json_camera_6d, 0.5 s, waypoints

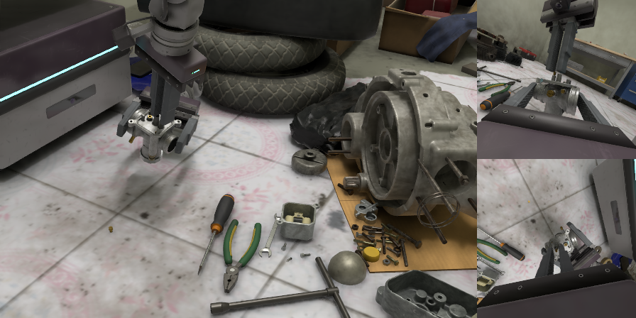R -128 -79 917, -19 65 73, -70 -62 36, 14. L -153 -40 955, -15 48 -86, -96 -28 0, 94. Camera 598, 3 -85 -53
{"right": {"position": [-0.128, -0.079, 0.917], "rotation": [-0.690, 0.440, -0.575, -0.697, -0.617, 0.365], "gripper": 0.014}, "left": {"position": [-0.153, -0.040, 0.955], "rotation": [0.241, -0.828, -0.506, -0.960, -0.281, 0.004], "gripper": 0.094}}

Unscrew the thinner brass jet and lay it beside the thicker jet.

{"right": {"position": [-0.128, -0.079, 0.917], "rotation": [-0.979, -0.071, -0.193, -0.074, -0.755, 0.652], "gripper": 0.014}, "left": {"position": [-0.153, -0.040, 0.955], "rotation": [0.241, -0.829, -0.505, -0.960, -0.281, 0.004], "gripper": 0.084}}
